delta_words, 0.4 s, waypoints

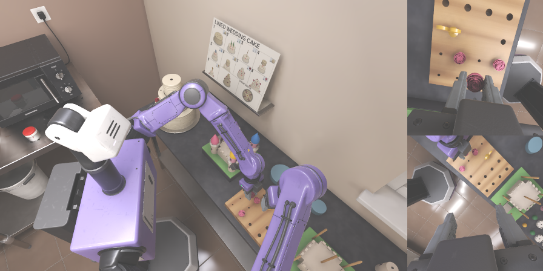R 207 654 240, 1 99 14, 100 -1 -1, 67. L 192 933 395, 12 98 -15, -79 0 -61, 28. Base. Camera 1073, -1 79 61, 100 2 0

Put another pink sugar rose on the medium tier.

R away 1 tipaway 0 L left 10 up 91 away 125 ccw 29 close 3 B500500500
